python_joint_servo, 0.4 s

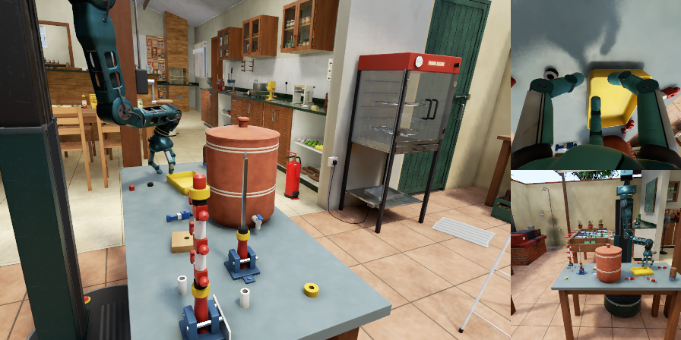R joints -39 2 89 25 -107 56, 295 204 59, 18 -2 -98, 96 -23 18, 43, tips 0 -30 152, 26 15 152, -26 15 153. Torso joints 787. Base. Camera 127 -1066 456, 40 87 -30, 91 -41 4
arm.servo_j([-0.676, 0.030, 1.551, 0.433, -1.870, 0.971])
arm.gripper.move(0.043)
arm.move_thumb(0.000, -0.030, 0.152)
arm.move_index(0.026, 0.015, 0.152)
arm.move_middle(-0.026, 0.015, 0.153)
torso.move(0.787)
base.move(0.000, 0.000, 0.000)

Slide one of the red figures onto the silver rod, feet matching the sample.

arm.servo_j([-0.800, 0.240, 1.259, 0.608, -1.786, 0.949])
